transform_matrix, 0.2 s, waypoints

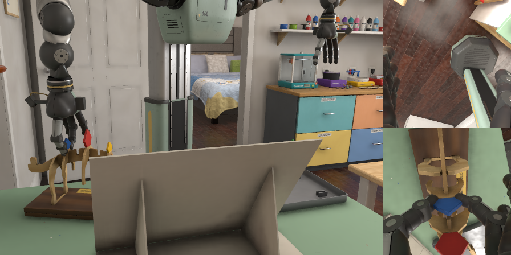R 195 -650 172, -5 5 -100, -62 78 7, 19, tips 0 -20 144, 23 77 145, 0 17 146, -23 79 145. L 424 349 371, 0 0 -100, 0 -100 0, 126, tips 0 76 145, 23 -74 147, 0 -74 147, -23 -74 147. Base. Camera 1003 -1040 439, -67 70 -25, 72 69 1
right matrix: -0.783 -0.621 -0.046 0.195 -0.622 0.781 0.053 -0.650 0.003 0.070 -0.998 0.172; gripper: 0.019; thumb: 0.000 -0.020 0.144; index: 0.023 0.077 0.145; middle: 0.000 0.017 0.146; ring: -0.023 0.079 0.145
left matrix: 1.000 0.000 -0.002 0.424 0.000 -1.000 0.001 0.349 -0.002 -0.001 -1.000 0.371; gripper: 0.126; thumb: 0.000 0.076 0.145; index: 0.023 -0.074 0.147; middle: 0.000 -0.074 0.147; ring: -0.023 -0.074 0.147
base: 0.000 0.000 0.000

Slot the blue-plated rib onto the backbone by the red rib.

right matrix: -0.783 -0.621 -0.046 0.195 -0.622 0.781 0.053 -0.651 0.003 0.070 -0.998 0.169; gripper: 0.004; thumb: 0.000 -0.006 0.139; index: 0.023 0.078 0.145; middle: 0.000 -0.006 0.136
left matrix: 1.000 0.000 -0.001 0.424 0.000 -1.000 0.000 0.349 -0.001 0.000 -1.000 0.371
